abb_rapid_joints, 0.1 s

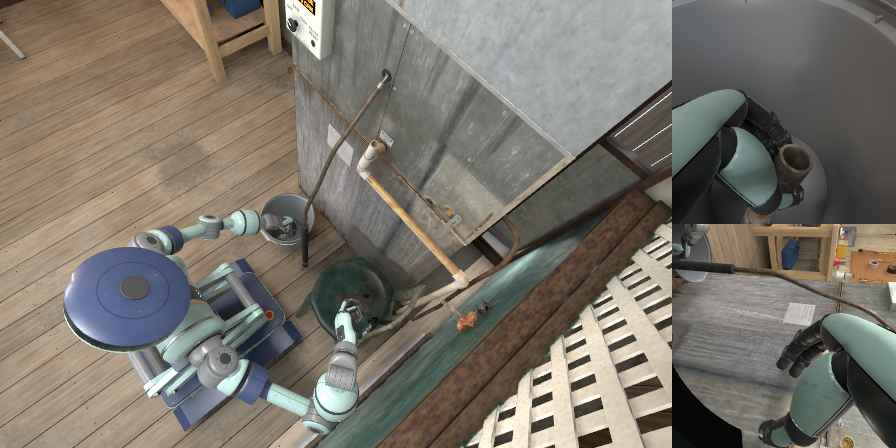R joints 53 60 11 114 -87 95 117, 465 -386 891, 81 -10 -57, 13 99 0, 55, tips 15 12 124, 24 82 125, 6 82 125, -10 40 66. L joints 38 17 -60 35 42 -24 58, 608 201 153, -2 -42 -91, -89 -41 21, 27, tips 15 -25 124, 24 -66 125, 6 -67 125, -10 -43 56. Torso joints 10. Camera 244 -409 1973, 30 26 -92, 77 -63 7
T_ROB_R: MoveAbsJ [52.9,59.6,11.4,114.4,-86.8,95.4,116.7], vmax, fine, tool0;
T_ROB_R: g_MoveTo 55.2;
T_ROB_R: Set_thumb [15.2,11.9,124.0];
T_ROB_R: Set_index [23.6,81.9,125.2];
T_ROB_R: Set_middle [6.1,82.5,124.9];
T_ROB_R: Set_ring [-10.1,40.1,65.9];
T_ROB_L: MoveAbsJ [37.9,16.9,-59.9,35.2,42.0,-24.5,58.0], vmax, fine, tool0;
T_ROB_L: g_MoveTo 27.1;
T_ROB_L: Set_thumb [14.9,-24.7,124.1];
T_ROB_L: Set_index [24.4,-66.3,125.3];
T_ROB_L: Set_middle [6.3,-67.3,124.8];
T_ROB_L: Set_ring [-9.9,-43.0,55.7];
Set_torso [9.9];

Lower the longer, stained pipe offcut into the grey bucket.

T_ROB_R: g_MoveTo 55.6;
T_ROB_R: Set_thumb [15.5,12.5,124.0];
T_ROB_R: Set_index [23.6,82.1,125.2];
T_ROB_R: Set_middle [6.1,82.7,124.9];
T_ROB_R: Set_ring [-10.1,40.1,65.5];
T_ROB_L: MoveAbsJ [39.3,13.4,-60.0,27.2,47.6,-21.0,51.2], vmax, fine, tool0;
T_ROB_L: g_MoveTo 12.2;
T_ROB_L: Set_thumb [18.1,-53.4,114.3];
T_ROB_L: Set_index [22.0,-50.7,120.3];
T_ROB_L: Set_middle [5.7,-53.4,119.1];
T_ROB_L: Set_ring [-9.9,-43.0,55.6];
